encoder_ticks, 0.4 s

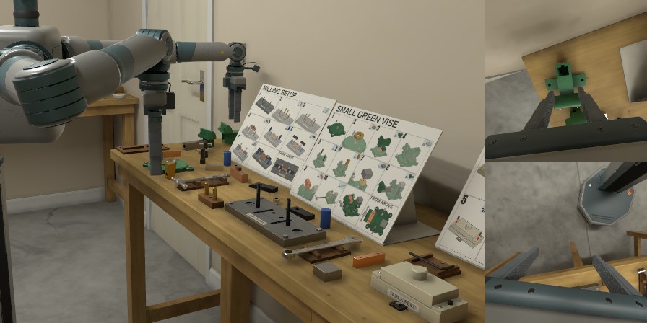R joints 94 77 -78 140 -78 99 -117, 375 -370 189, 0 0 -100, 0 100 0, 128. L joints 87 50 -85 48 -93 91 8, 712 586 106, 0 0 -100, 17 -99 0, 55. Torso joints 708. Base. Camera 343 -1667 535, 17 95 -26, 98 -17 2
3113,2930,1158,3637,1163,3177,719,128,3042,2614,1082,2598,986,3082,2141,55,708,0,0,2048

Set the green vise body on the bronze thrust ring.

3113,2930,1158,3637,1163,3177,719,128,2979,2607,1082,2585,987,3018,2134,55,708,0,0,2048
